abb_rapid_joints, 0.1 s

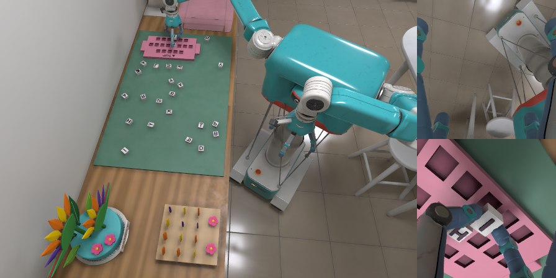R joints 82 141 -116 78 -62 71 1, 43 -780 52, 1 1 -100, -53 85 0, 18, tips 0 -15 122, 89 0 114, 0 16 123, -90 0 114. L joints 124 38 -78 83 -58 97 -16, 417 33 271, 0 0 -100, 0 -100 0, 126, tips 0 73 123, 73 0 123, 0 -73 123, -73 0 123. Torso joints 337. Base. Camera 929 49 983, -42 -28 -86, -58 82 2
T_ROB_R: MoveAbsJ [82.4,141.3,-116.3,77.7,-61.8,70.7,1.4], vmax, fine, tool0;
T_ROB_R: g_MoveTo 17.9;
T_ROB_R: Set_thumb [0.0,-15.1,122.5];
T_ROB_R: Set_index [89.1,0.0,114.1];
T_ROB_R: Set_middle [0.0,16.2,123.4];
T_ROB_R: Set_ring [-89.5,0.0,114.1];
T_ROB_L: MoveAbsJ [123.8,37.5,-78.1,83.1,-57.6,97.2,-15.8], vmax, fine, tool0;
T_ROB_L: g_MoveTo 126.1;
T_ROB_L: Set_thumb [0.0,72.7,123.1];
T_ROB_L: Set_index [72.8,0.0,123.1];
T_ROB_L: Set_middle [0.0,-72.8,123.1];
T_ROB_L: Set_ring [-72.8,0.0,123.1];
Set_torso [337.2];
Set_base [0.0,0.0,0.0];

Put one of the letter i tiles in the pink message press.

T_ROB_R: MoveAbsJ [82.5,140.7,-117.0,76.6,-61.8,70.7,0.8], vmax, fine, tool0;
T_ROB_R: g_MoveTo 3.1;
T_ROB_R: Set_thumb [0.0,-12.6,121.3];
T_ROB_R: Set_index [89.6,0.0,113.4];
T_ROB_R: Set_middle [0.0,12.1,121.4];
T_ROB_R: Set_ring [-89.4,0.0,114.2];
